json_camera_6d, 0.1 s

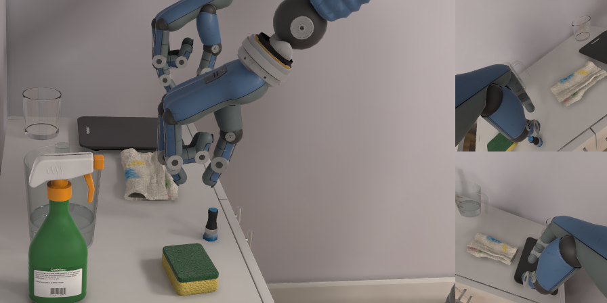R -89 -140 1568, -1 98 19, -99 2 -15, 12, tips 27 48 197, 29 102 199, 11 70 119, -19 64 106. L -56 36 1279, -8 90 43, 99 4 10, 10, tips 27 -49 197, 29 -99 200, 11 -70 118, -18 -65 105. Camera 652, 10 -91 -40
{"right": {"position": [-0.089, -0.140, 1.568], "rotation": [0.154, 0.188, -0.970, -0.988, 0.016, -0.154], "gripper": 0.012, "thumb": [0.027, 0.048, 0.197], "index": [0.029, 0.102, 0.199], "middle": [0.011, 0.070, 0.119], "ring": [-0.019, 0.064, 0.106]}, "left": {"position": [-0.056, 0.036, 1.279], "rotation": [-0.075, -0.436, 0.897, 0.994, 0.039, 0.102], "gripper": 0.010, "thumb": [0.027, -0.049, 0.197], "index": [0.029, -0.099, 0.200], "middle": [0.011, -0.070, 0.118], "ring": [-0.018, -0.065, 0.105]}}

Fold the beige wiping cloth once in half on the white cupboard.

{"right": {"position": [-0.133, -0.106, 1.530], "rotation": [0.184, 0.155, -0.971, -0.982, -0.020, -0.189], "gripper": 0.008, "thumb": [0.027, 0.053, 0.196], "index": [0.029, 0.095, 0.198], "middle": [0.011, 0.070, 0.117], "ring": [-0.019, 0.064, 0.104]}, "left": {"position": [-0.102, 0.012, 1.321], "rotation": [-0.120, -0.476, 0.871, 0.985, 0.050, 0.163], "gripper": 0.008, "thumb": [0.027, -0.049, 0.197], "index": [0.029, -0.099, 0.199], "middle": [0.011, -0.070, 0.118], "ring": [-0.018, -0.065, 0.106]}}
